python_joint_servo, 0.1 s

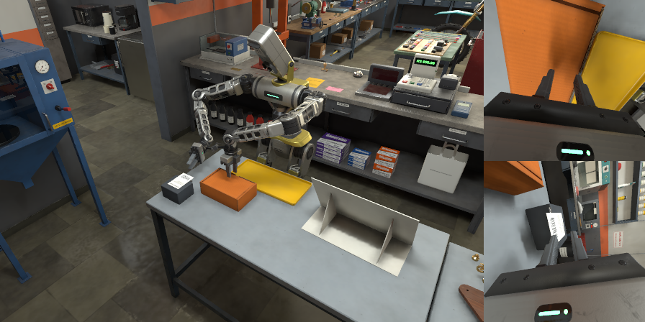R joints 64 55 -106 100 -49 -39 38, 563 -208 913, 93 31 -19, 18 6 98, 25. L joints 93 10 -109 77 97 -72 -22, 476 10 912, 0 0 -100, -100 -3 0, 39. Torso joints 446. Base. Camera 1460 919 1883, -63 -54 -56, -64 77 -3
right.servo_j([1.118, 0.961, -1.844, 1.748, -0.857, -0.689, 0.671])
right.gripper.move(0.025)
left.servo_j([1.617, 0.168, -1.909, 1.349, 1.692, -1.258, -0.382])
left.gripper.move(0.039)
torso.move(0.446)
base.move(0.000, 0.000, 0.000)

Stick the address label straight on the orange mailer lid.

right.servo_j([1.010, 0.856, -1.822, 1.564, -1.123, -0.776, 0.897])
left.servo_j([1.610, 0.121, -1.871, 1.125, 1.742, -1.326, -0.552])
left.gripper.move(0.019)
